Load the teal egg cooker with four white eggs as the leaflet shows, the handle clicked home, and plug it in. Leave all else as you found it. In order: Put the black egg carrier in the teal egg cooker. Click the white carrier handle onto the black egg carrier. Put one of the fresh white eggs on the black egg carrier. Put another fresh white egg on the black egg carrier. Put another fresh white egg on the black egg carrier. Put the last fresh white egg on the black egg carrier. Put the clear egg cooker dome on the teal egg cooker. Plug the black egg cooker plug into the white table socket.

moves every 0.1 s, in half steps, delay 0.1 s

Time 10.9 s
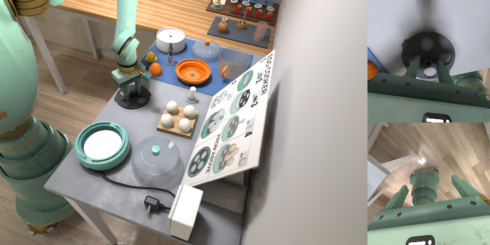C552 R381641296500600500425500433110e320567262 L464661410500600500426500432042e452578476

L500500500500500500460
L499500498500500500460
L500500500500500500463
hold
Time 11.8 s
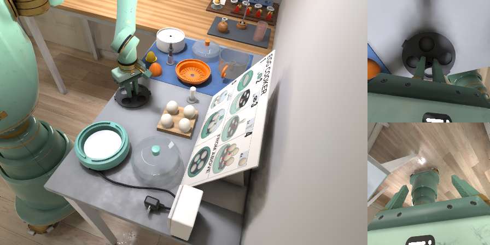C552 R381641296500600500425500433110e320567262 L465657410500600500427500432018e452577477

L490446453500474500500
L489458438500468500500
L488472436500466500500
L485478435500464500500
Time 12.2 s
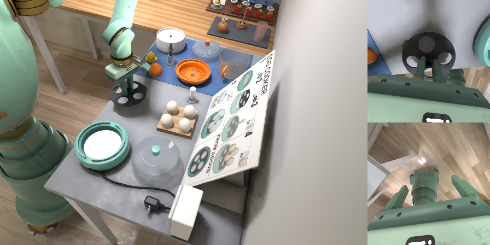C552 R381641295500600500425500433110e320567262 L463647400500600500441500419018e456577473

L485480435500464500500e548488438
L485480435500462500500
L487478434500462500500
L485480435498464501500
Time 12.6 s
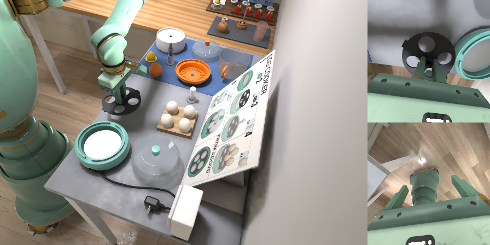C552 R381641296500600500425500433110e320566262 L459643386500600501466501406018e466575459

L488478436498464501500
L486480437498464501500
L486480437500464500500
L485480435500464500500
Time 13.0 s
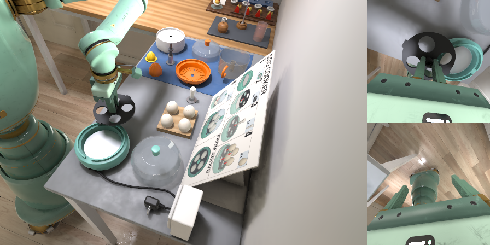C552 R381641296500600500425500433110e320566262 L456639372500600500492500400018e472572444

L487488439499466498500
L492512458497476499500
L495532480498488501500
L499526496
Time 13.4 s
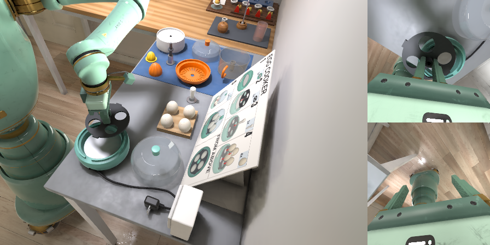C552 R381641295500600500425500433110e320566262 L454639361500600500513500401018e475570430

L500510500
hold
hold
L494500483e502490476
L487500464e503490454
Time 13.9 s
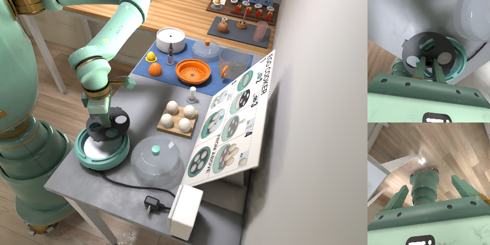C552 R381641295500600500425500433110e320566262 L454642361500600500514500401018e475571429

L483500447
L482506443
L486518460
L495526485
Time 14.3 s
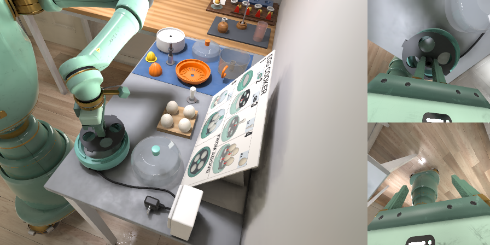C552 R381641295500600500425500433110e320566262 L451642351500600501513501401018e476570417

L499526498
L500520500
L498512501500502500500
hold
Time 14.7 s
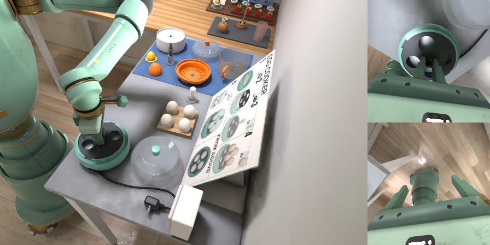C552 R381641296500600500425500433110e320566262 L450648349500600500514500401018e476573414

hold
L499500503500500500524
hold
hold
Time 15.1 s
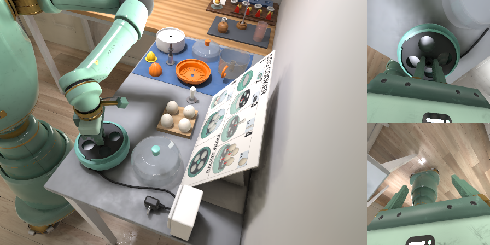C552 R381641295500600500425500433110e320566262 L450648349500600500513500401033e476573414

hold
L500494500
L503472501
L506452506
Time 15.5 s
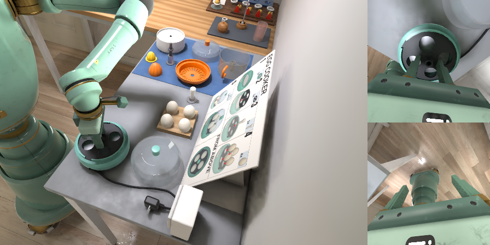C552 R381641295500600500425500433110e320566262 L450647349500600500513500401042e476573414

L531450527
L556460550
L571478564
L577494568
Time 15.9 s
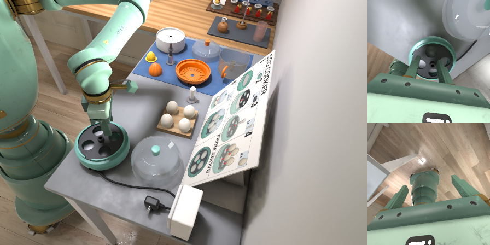C552 R381641295500600500425500433110e320566262 L457639354500600500513500401042e476569424

L580502569
L580502569
L580500569
L580500569502500499503
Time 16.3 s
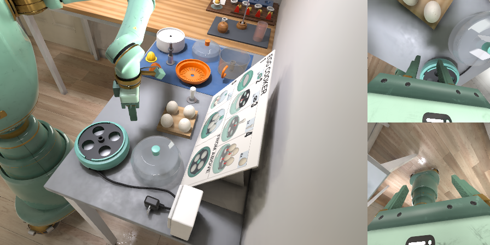C552 R381641295500600500425500433110e320566262 L476638370499600499513500401042e473571441

L580502569
L578502570
L578500570
L580500569
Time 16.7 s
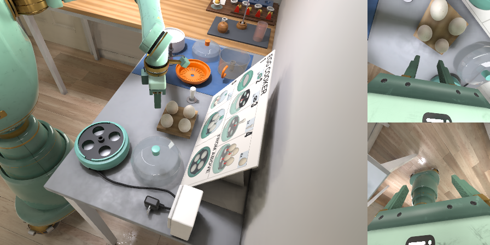C552 R381641295500600500425500433110e320566262 L493638385499600500512500401045e469573452

L580500569
L580500569
L580500569
L574502565501500497500
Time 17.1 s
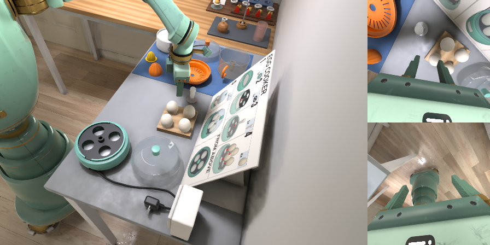C552 R381641296500600500425500433110e320566262 L510639400499600500512500401045e466574457

L556512550
L536520530
L517514513
hold
